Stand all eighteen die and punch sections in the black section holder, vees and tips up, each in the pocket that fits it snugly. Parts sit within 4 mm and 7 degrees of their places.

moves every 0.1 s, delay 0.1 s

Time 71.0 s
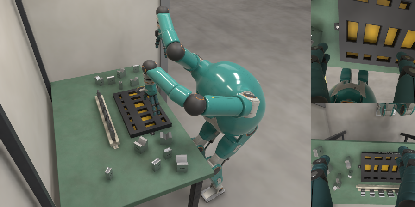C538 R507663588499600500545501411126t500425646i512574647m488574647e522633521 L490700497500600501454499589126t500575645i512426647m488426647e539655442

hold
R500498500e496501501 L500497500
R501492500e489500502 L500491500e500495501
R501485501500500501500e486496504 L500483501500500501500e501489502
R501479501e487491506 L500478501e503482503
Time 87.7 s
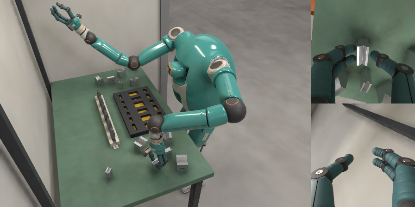C538 R364594573439421489424553538036t500473646i512526647m488526647e461682583 L498720418500600500431500573027t500523645i512479646m488479646e571642417

R500500500500500500500
R501500499501500500500 Lt500497500i500504500m500504500
R504498491504499502500 L500501499t500496500
R507497482507497504500 Li500504500m500504500
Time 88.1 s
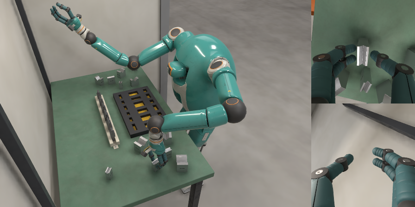C538 R364594572439421488424553538036t500473646i512526647m488526647e461683584 L498720418500600500431500573024t500521645i512480646m488480646e571642417

R511498472511495505500 L500501499t500496500i500504500m500504500
R513499465514493506500 Lt500496500i500504500m500504500
R514501461515493506500 Lt500501500i500505500m500505500
R514504460516493506500 Lt500494498i500504498m500505498
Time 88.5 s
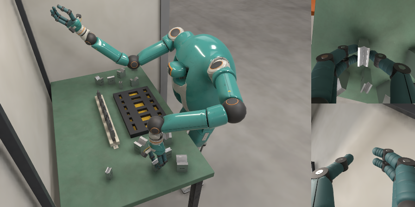C538 R370593559448420470417539540036t500473646i512526647m488526647e459683590 L498720418500600500431500573017t500518645i512484647m488483647e571643417

R514507461516493505500 Lt500482492i500514494m500514494
R514509463516493505500 L500499501t500470484i500521490m500521490
R514511464516493504500e495495519 L500492501t500469483i500523489m500523489
R514513464517494504500e495493519 L500483502i500524488m500524488
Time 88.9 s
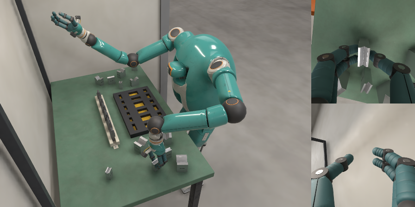C538 R377597541459426446410522538036t500473646i512526647m488526647e458682596 L498720418500600500431500573014t500516644i512485646m488485646e571642417

R514516466517494504500e495492517 L500475506500498500500t500470483
R513519467517494504500 L501472510500495500500
R512522469518494503500 L502474514500493500500
R512523471518495503500 L503477518500492500500e502488502
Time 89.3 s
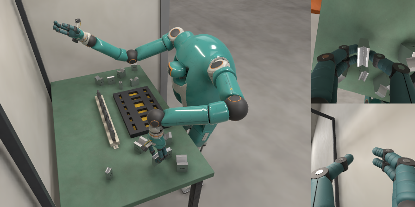C538 R383605525469441426406507534036t500473646i512526647m488526647e455679603 L498709421499600500428500569013t500516644i512485646m488485646e573638418

R511525475517496503500 L503482521500491500500
R510526477517496502500 L503486522500491500500
R509530479518496502500 L503490523500490499500
R508529482517496502500 L503491523500489500500
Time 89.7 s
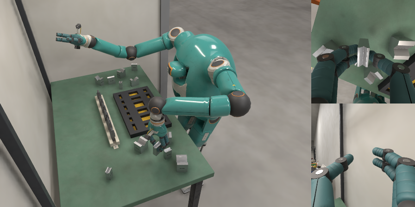C538 R389617514476461411404495528036t500473646i512526647m488526647e454675607 L499702430500600500419500559013t500516644i512485646m488485646e573635418

R507530485517496502500 L503493524501489500500
R507531487518497502500 L504495525501489500500
R506532489518497502500 L503496525500490500500
R506534492518497502500e496487509 L503497525500489500500
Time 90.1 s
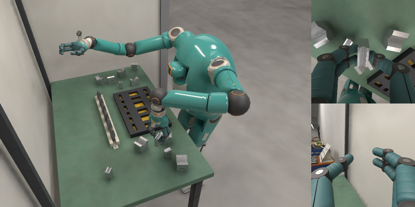C538 R392632507482485403403485520036t500473646i512526647m488526647e453670610 L501700441500600500410500544013t500516644i512485646m488485646e572634418

R505534495518497502500 L503498524500489500500
R504533498518497501500 L504499525500489499500
R504532500518498501500 L503498525500489500500
R504532502518498501500 L503499525501489500500
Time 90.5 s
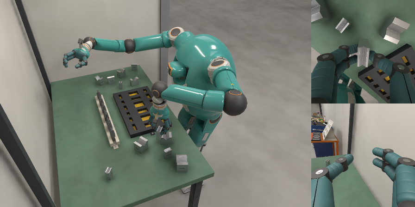C538 R394647506486511402403478511036t500473646i512526647m488526647e452665614 L502699452500600499404500528013t500516644i512485646m488485646e568634418

R503532505517498501500 L504499524501490500500e489497503
R502532507517498501500 L504499524500490500500
R502531508518498501500 L503499525500489500500
R502530510518498501500 L503500525500489500500
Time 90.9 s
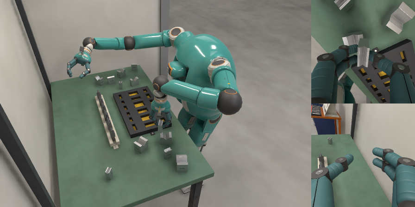C538 R396662508489536407404474501036t500473646i512526647m488526647e451661615 L503699463500600500401500512013t500516644i512485646m488485646e563634419

R503529512518498500500 L503500524500489500500
R504527513518498500500e498486502 L504500524501489500500
R503525515518498500500e499486501 L504500525501489500500
R503523516517498500500 L503500525500489500500
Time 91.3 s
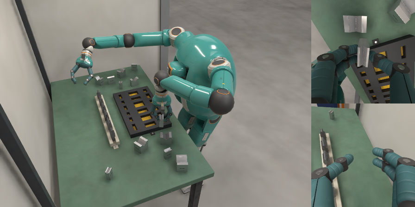C538 R397676514491560420404473491036t500473646i512526647m488526647e450656615 L505700474500600500400500495013t500516644i512485646m488485646e556635420

R504522517517498500500 L503501524500489500500
R505522518518498500500 L504503524500489499500
R505519518518498500500 L504504524500490499500
R505517519518498499500 L503505524500490500500
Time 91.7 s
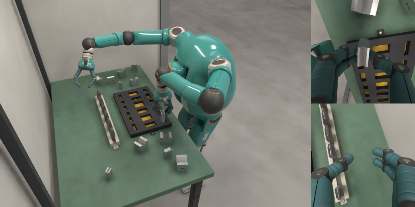C538 R398686522492579439405476481036t500473646i512526647m488526647e450652614 L506701485500600500402500479013t500516644i512485646m488485646e547636423

R506516519518497499500 L503508523500490500500e478503510
R507514519518497499500 L503511521500490500500e480504510
R507512520518497499500 L502513515501493500500e485507507
R508510519517497498500 L501513509501496500500
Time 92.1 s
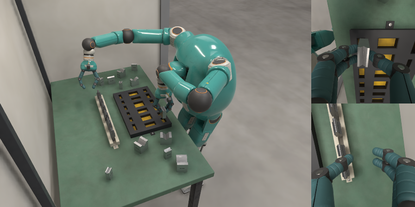C538 R401693532495592462405483472036t500473646i512526647m488526647e450648612 L507705495500600500407500464013t500516644i512485646m488485646e538638427

R509508518517497498500 L501508504
R509503518517497499500
R510503518517496498500
R509504517516497497500
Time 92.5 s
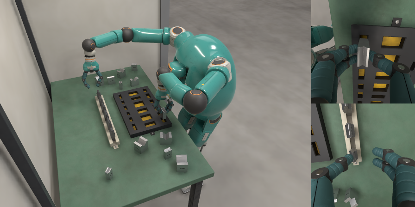C538 R404696540498599483407492465036t500473646i512526647m488526647e450646609 L507708496500600500407501462013t500516644i512485646m488485646e536640428

R506511510511498498500
R503519503e500504497
R500514501e501503499
R500504501
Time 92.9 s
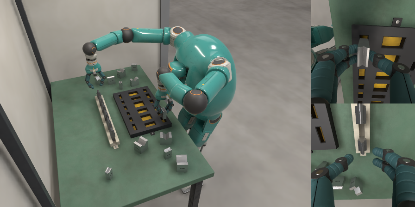C538 R407702545500600500408500461036t500473646i512526647m488526647e450646606 L507708496501600500407501462013t500516644i512485646m488485646e537640428

hold
hold
R501506498500501501500t500503500i500498500m500497500 L500506499
R502513496t500506498i500495498m500496499 L500512498
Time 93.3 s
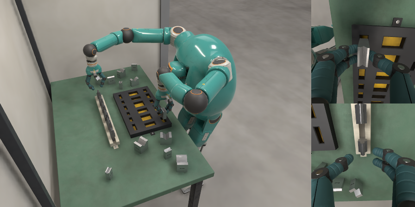C538 R407702545500600500408500462036t500473646i512526647m488526647e450647606 L507709496500600500407501462013t500516644i512485646m488485646e537641428

R502521497t500502500i500498500m500498500 L501514499
R501523499 L500513500
R500523500 L500513500
R500519500 L500513500
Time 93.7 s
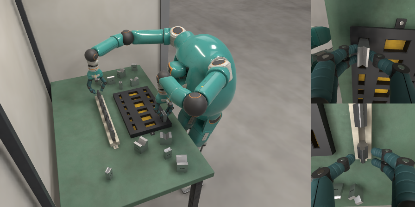C538 R408711544500600500407500462031t500475645i512523647m488524646e450652606 L507715496501600500407501462013t500516644i512485646m488485646e536645427

R500516500 L500508500
R500512500
hold
R500502500
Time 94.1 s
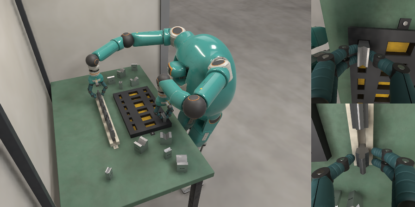C538 R408718544500600500407500462031t500475645i512523647m488524646e450654606 L507718496501600500407501462013t500516644i512485646m488485646e536646427

hold
hold
R499500501t500504500i500495500m500496500 Lt500477489i500519492m500519492
R499501501t500505500i500494500m500495500 Lt500492497i500507498m500507498
Rt500505500i500494500m500495500 L500500500500499499500t500501500i500499500m500499500
